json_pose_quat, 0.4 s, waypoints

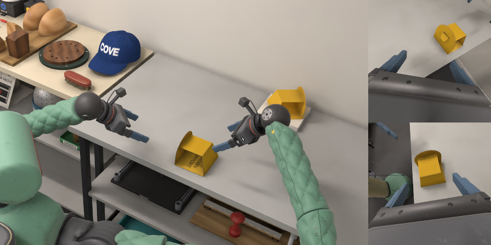R 621 -468 141, 18 69 -70, 97 -25 0, 110. L 622 -181 111, 44 -67 -60, -83 -56 0, 110. Camera -713 -557 1256, 77 13 -63, 22 -97 7
{"right": {"position": [0.621, -0.468, 0.141], "rotation": [0.237, -0.728, -0.565, -0.308], "gripper": 0.110}, "left": {"position": [0.622, -0.181, 0.111], "rotation": [0.212, 0.789, -0.421, 0.394], "gripper": 0.110}}

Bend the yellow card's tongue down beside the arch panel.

{"done": true}
